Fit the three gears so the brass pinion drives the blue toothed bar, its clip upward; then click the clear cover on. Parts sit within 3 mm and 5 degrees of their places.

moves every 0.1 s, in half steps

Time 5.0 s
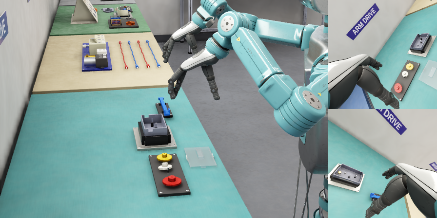C520 R515617713500600500403500523096t515488623i521606624m504606625e575600763 L521615608500600500597500477096t515512623i521394624m504394625e579608554

hold
B502498505
B508492518
B516484534
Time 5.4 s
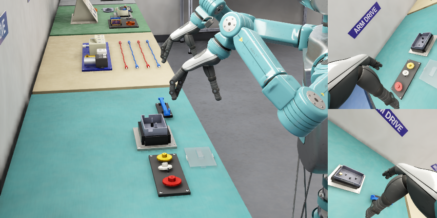C520 R512617710500600500402500519096t515488623i521606624m504606625e572599763 L522614606500600500598500481096t515512623i521394624m504394625e581608554

B523477549
B528472559
B531469565
B531470565
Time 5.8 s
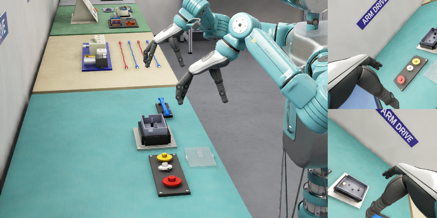C520 R500617701500600500400500504096t515488623i521606624m504606625e549599762 L525614599500600500600500496096t515512623i521394624m504394625e593608558

B529472560
B524477551
B518483538
B510491521
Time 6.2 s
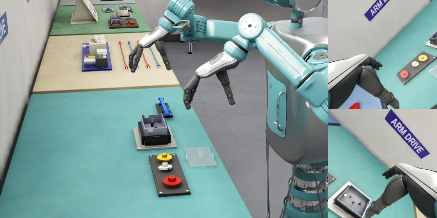C520 R488617688500600500401500487096t515488623i521606624m504606625e527599757 L530615593500600500599500513096t515512623i521394624m504394625e604608562

hold
hold
hold
hold
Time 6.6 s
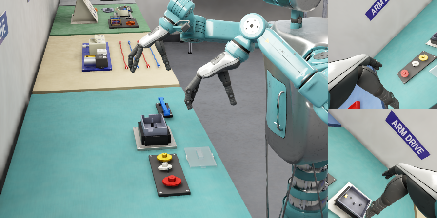C520 R488617688500600500401500487096t515488623i521606624m504606625e526599756 L530614592500600500599500513096t515512623i521394624m504394625e604608563

hold
hold
hold
R503506507502486501500t500505501i500495501m500495500 L487516513498508499500t500496501i500505501m500505500
R505514515504470500500t500510501i500490501m500489500 L474536527498516496500t500490501i500510501m500511500
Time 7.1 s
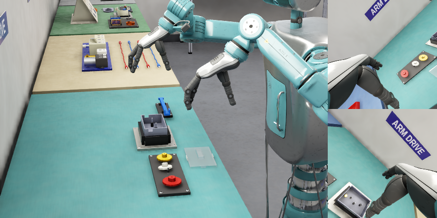C520 R488618688500600500401500483096t515489623i521604625m504605625e526600758 L529616593500600499599500511096t515511623i521395625m504395625e603608563

R505522526506452501500t500511501i500488501m500488500 L460558543497524493500t500489501i500512501m500512500
R507528530510440504500t500513500i500488500m500488500 L452570552495530492500t500488500i500512500m500512500
R510530534509434505500t500512500i500489500m500488500 L447576559494532494500t500488500i500511500m500512500
R511530535509434505500t500512500i500489500m500488500 L445578560494534494500t500488500i500511500m500512500
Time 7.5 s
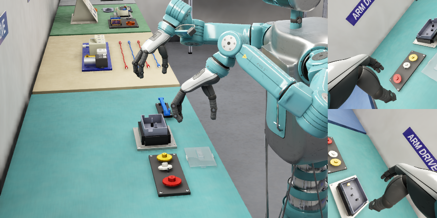C520 R490623694496600506416500445071t515504624i521589626m504590625e527606770 L520630603505600496599495491071t515497624i521411626m504410625e593615566

R511530535509434505500t500513500i500489500m500488500 L446578561494534494500t500487500i500511500m500512500
R511530535507432507500t500512500i500488500m500488500 L447578559493534496500t500488500i500512500m500512500
R511530535505432508500t500510500i500489500m500489500 L447578559491534495500t500489500i500512500m500512500
R512530538504434509500t500502500i500497500m500498500 L447578559491534495500t500490500i500512500m500512500
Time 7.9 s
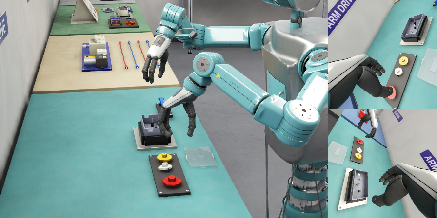C520 R492629701488599507447500415046t515517624i521577626m504577625e530613781 L510644614507599490595490469046t515484624i521423626m504423625e581623573

R510530537504434509500t501517497i500489498m500494499 L449580556493532496500t500491500i500506500m500505500
R510532537504432509500t500502500i500498500m500498500e518520537 L456580548494528499500t500497500i500505500m500505500
R510532537503432511500t500504499i500496499 L471570532496520500500t500497500
R512530538501432510500t499495501i500503501 L486554515t500498499i500503499m500502499
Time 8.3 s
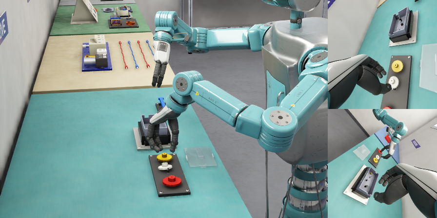C520 R494636710478597500500500400031t515525624i521569625m504572625e534618789 L499663626508598482584484449028t515476624i521433626m504432625e572630581

R512530538499432509500 L497528505t501488498i500508498m500504499
R510530537498434511500t500498501 L500510500t500499500i500501500m500501500
R509532538496434510500 Lt500493498i500504499m500503499
R508530540495432509500 L500500500t499504501i500496501m500499501
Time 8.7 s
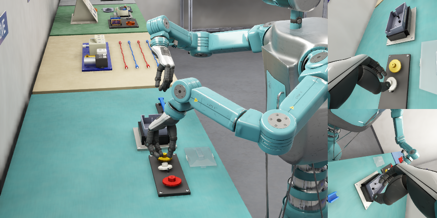C520 R496642717474596486547500412035t515522624i521571626m504572625e537623792 L499667626507598482584485448019t516470624i521437625m504435625e572632581

R507532539495432509500 L500500500500502500500
R508530537493432507500 Lm500498501e501492498
R508532537493432507500 L500500500500500500500
R508530537491432506500
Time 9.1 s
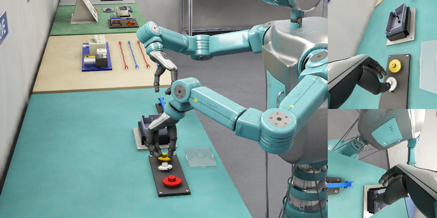C520 R498649725480593469584500446035t515522625i521571626m504572625e537626791 L499667626507598482584485448023t515472624i521434625m504434626e572631581

R506532536492434505500e490486489
R506532536491434504500e487468494
R505534538491434504500e486464492
R504540535490438501500e485474482
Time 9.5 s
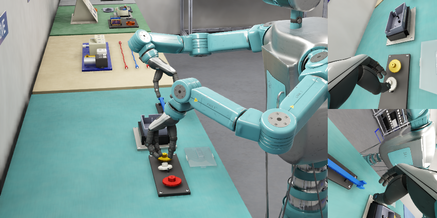C520 R500656733497590456600500492035t515522625i521571626m504572625e534622789 L499667626507598482584485448023t515473624i521434625m504433626e572631581

R503546523493456500500e490492482
R501546510497478501500 L500500500
R500530504499492502500
hold
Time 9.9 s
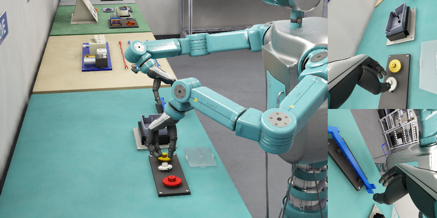C520 R501664736506588453599500513035t515522625i521571626m504572625e533622786 L499667626507598482584485448023t515473624i521434625m504433626e572631581

hold
R501500498
L500502500
L499510497
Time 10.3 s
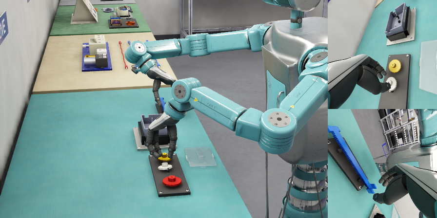C520 R501664736506588453599500513035t515522625i521571626m504572625e533622786 L499667626507598482584485448023t515473624i521434625m504433626e572631581

L500518496
L501520494
L502518497t500496500i500503500m500503500
L502518497t500494500i500505500m500505500
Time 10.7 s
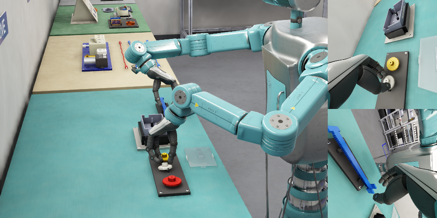C520 R501664736506588453599500513035t515522625i521571626m504572625e533622786 L499671625507598482584485448021t515471624i521435625m504435626e573633581

L502516497i500505500m500505500
L501510498t500495500i500505500m500506500
Lt500496500i500505500m500506500
L500500500t500496500i500505500m500506500
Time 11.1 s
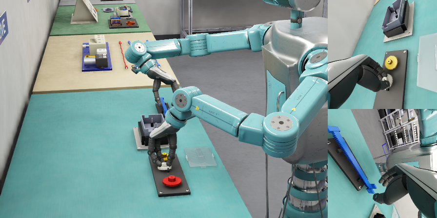C520 R501664736506588453599500513035t515522625i521571626m504572625e533622786 L499673625507598482584485448009t515466625i521441626m504441626e574633581

Lt500501500m500501500
Lt500496499i500502499m500501499
Lt501492497i500504498m500502498
Li500503498
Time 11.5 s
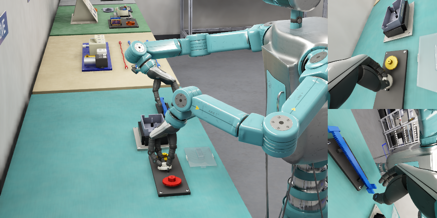C520 R501664736506588453599500513035t515522625i521571626m504572625e533622786 L499673625507598482584485448007t515465624i521443625m504442625e574633581

Lt500494498m500503499
L500498500t500495499
L498482503
L497460505
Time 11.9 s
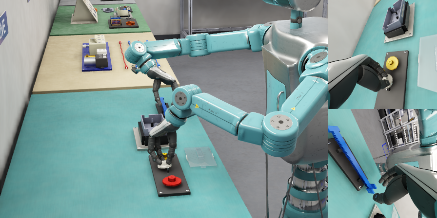C520 R501664736506588453599500513035t515522625i521571626m504572625e533622786 L499670625507598482584485448007t515465624i521442625m504442626e574633581

L498434508
L498418515502504501500
L493428545503516502500
L489454575508526502500
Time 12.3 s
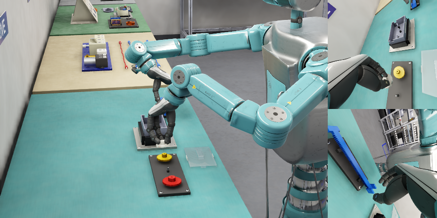C520 R501664736506588453599500513035t515522625i521571626m504572625e533622786 L498656632504599484580487441007t515465624i521442625m504442626e569628583

L485478594511532502500
L486492599512534503500
L488500600512534503500
L486500599512534503500
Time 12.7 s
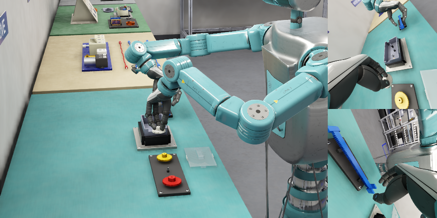C520 R501664736506588453599500513035t515522625i521571626m504572625e533622786 L495654654500600492563494423007t515465624i521442625m504442626e560629593

L483500600512534503500e460500558
L483500600512534500500
L485506597512534500500
L487514590512532500500
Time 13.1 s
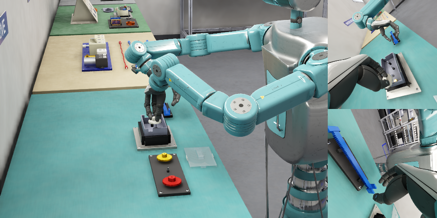C520 R501664736506588453599500513035t515522625i521571626m504572625e533622786 L491655675499600500541501409007t515465624i521442625m504442626e552629606

L490528562507520500500t500493498i499504499m500504498
L496536530504510500500
L499526509t500492497
hold
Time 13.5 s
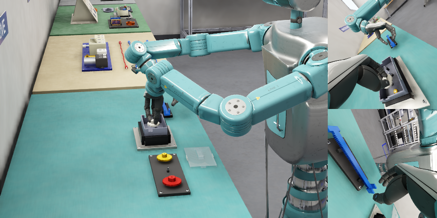C520 R501664736506588453599500513035t515522625i521571626m504572625e533622786 L490660681499600503535504406006t515464624i521443625m504442625e550632613

Lt500492498
L498500499
hold
L500502500
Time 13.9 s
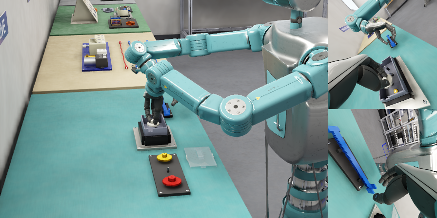C520 R501664736506588453599500513035t515522625i521571626m504572625e533622786 L490660681499600503535504406006t515464624i521442625m504442625e550632613

L501504498498504499500
L501508498497506498500
L501512498498506499500
L501516498497506501500
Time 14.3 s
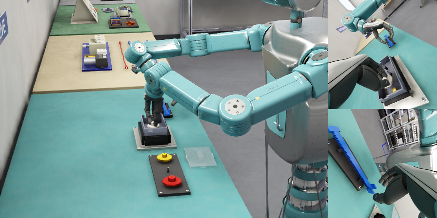C520 R501664736506588453599500513035t515522625i521571626m504572625e533622786 L490662681499600502531502405006t515464624i521442625m504442625e550632614

L501518498
L500520500
L500522500
L500520500
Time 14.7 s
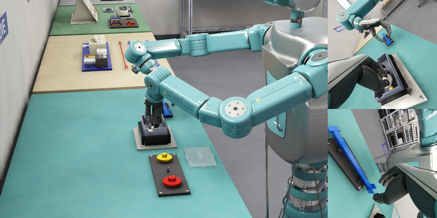C520 R501664736506588453599500513035t515522625i521571626m504572625e533622786 L491667681499600501530501405006t515464624i521442625m504442625e550634614

L500512500
Lt499493498
hold
hold
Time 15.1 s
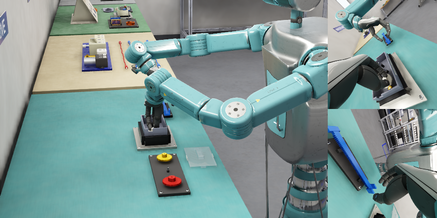C520 R501664736506588453599500513035t515522625i521571626m504572625e533622786 L491667681499600501530501405006t515464624i521442625m504442625e551635614

Lt499496499i500502500m500502500
Lt501500500i500499500m500501500
Lt500501500m500499500
Lt500502500i500498500m500498500
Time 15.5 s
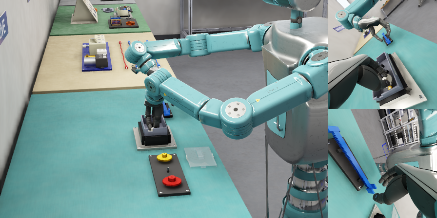C520 R501664736506588453599500513035t515522625i521571626m504572625e533622786 L491667681499600501530501405009t515465625i521441625m503441626e551635614

Lt500502500i500498500m500497500
Lt500503500i500497500m500497500
Lt500506500i500495500m500494500
Lt500506500m501494500
Lt500506500i500495500m501496500
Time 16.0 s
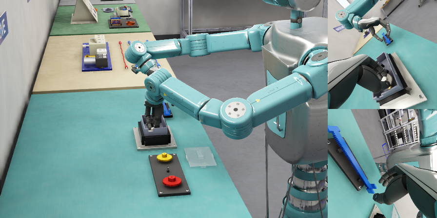C520 R501664736506588453599500513035t515522625i521571626m504572625e533622786 L491667681499600501530501405016t516468624i521438625m504436625e551635614

Lt499506500m501500500
Li501495501m500501500
L500502500
Lt499503501i501498501
Lt500499500i500501499m500502499
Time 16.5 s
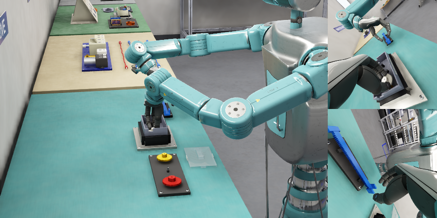C520 R501664736506588453599500513035t515522625i521571626m504572625e533622786 L490667681499600501530501405020t516471624i521435625m504435625e550635614

Lt500494499i500504499m500503499
L500490500t500493499
L500470500t500494499
L502450485t500498500
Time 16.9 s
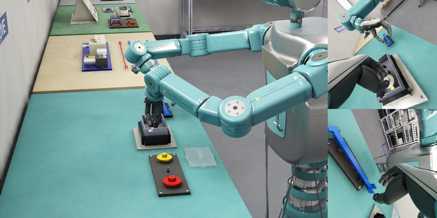C520 R501664736506588453599500513035t515522625i521571626m504572625e533622786 L490663681499600501530501405010t516464623i521439624m504438624e550634614

L510444457t500503500i500498500m500499500
L515458425t499506501i500496501m500497501
L520486407503498499500t499507501i500496501
L522506399e543506426
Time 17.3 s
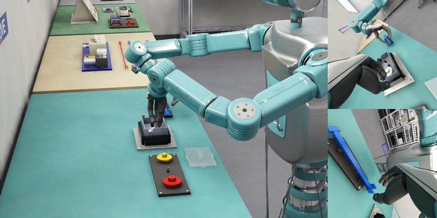C520 R501664736506588453599500513035t515522625i521571626m504572625e533622786 L493657667499600502531502405018t515469624i521436625m504436625e554632604

L521510396m500499500
L521512396500498500500
L521518400502498501500
L517526422
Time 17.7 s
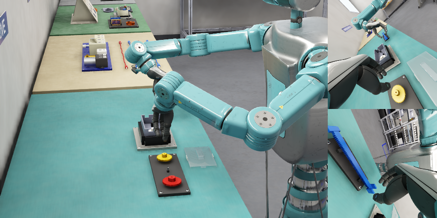C520 R501664736506588453599500513035t515522625i521571626m504572625e533622786 L498660643498600503532504405021t515472624i521435625m504435625e564633590

L509536454
L503534483
L500518496
hold
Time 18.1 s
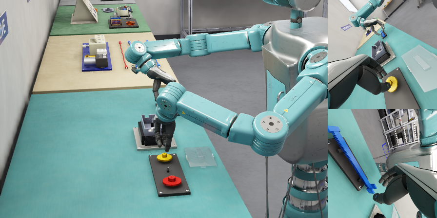C520 R501664736506588453599500513035t515522625i521571626m504572625e533622786 L499665639498600503532504405021t515472624i521435625m504435625e568635587

hold
hold
L500510500
L500518500
L500522500501500498500
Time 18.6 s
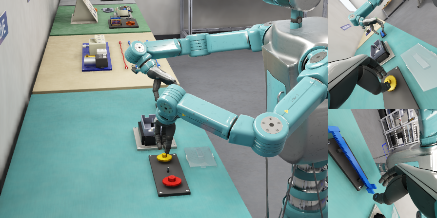C520 R501664736506588453599500513035t515522625i521571626m504572625e533622786 L499668639499600503532504405021t515472624i521435625m504435625e568636587

L498520499t500498500i500502500m500503500
L500518500t500496500i500505500m500505500
L500516500
L500510500t500496500i500505500m500505500
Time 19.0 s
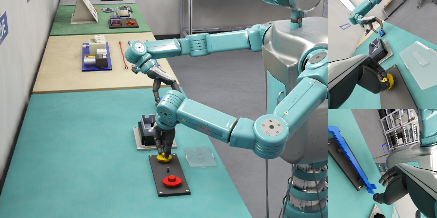C520 R501664736506588453599500513035t515522625i521571626m504572625e533622786 L499671639499600504532504405013t515468624i521440625m504439625e569638588

Lt500497500i500505500m500505500
Lt500497500i500505500m500505500
Lt500497500i500505500m500505500
Lt500501500i500506500m500505500
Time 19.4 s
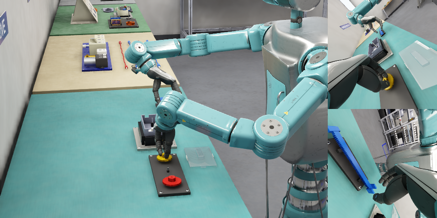C520 R501664736506588453599500513035t515522625i521571626m504572625e533622786 L499672639499600504532504405007t515466624i521444626m504444626e569638588

Lt500498499i500502499m500501499
Lt501494498i499504498m500501498
Lt501491498
Li500504498m500502499
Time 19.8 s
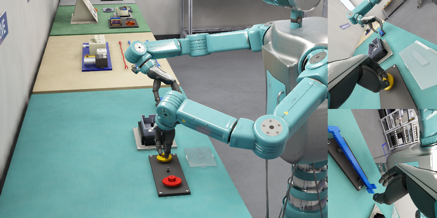C520 R501664736506588453599500513035t515522625i521571626m504572625e533622786 L499672639499600504532504405005t515465624i521445625m504444625e569638588

Lt500496499i500503499
L500490500
L500472500
L500446504
